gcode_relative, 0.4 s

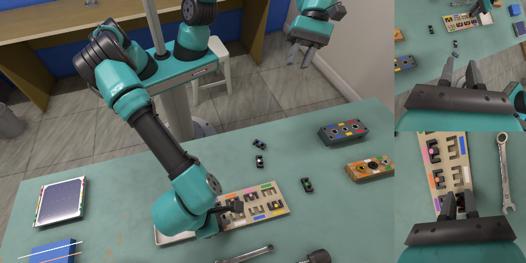R 821 -144 45, 13 52 -84, 97 -23 1, 20. L 623 214 290, 43 -60 -67, -68 -71 19, 28. Camera 953 -221 663, -56 20 -80, 45 89 -9

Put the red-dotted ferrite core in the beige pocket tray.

T1 G91 G1 X-0.1 Y0.2 Z-7.9 A0.0 B0.0 C0.0 S0.3
